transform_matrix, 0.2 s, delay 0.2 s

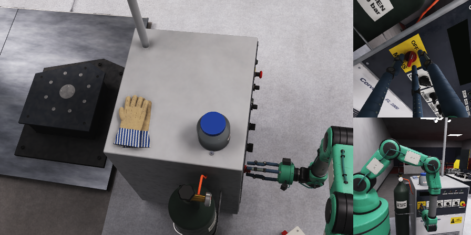R 579 -127 793, 70 71 0, -18 18 97, 46. Camera 179 316 2698, 39 -15 -91, -57 -81 -11
matrix: -0.688 -0.182 0.703 0.579 0.678 0.183 0.712 -0.127 -0.258 0.966 -0.002 0.793; gripper: 0.046

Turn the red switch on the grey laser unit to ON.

gripper: 0.012
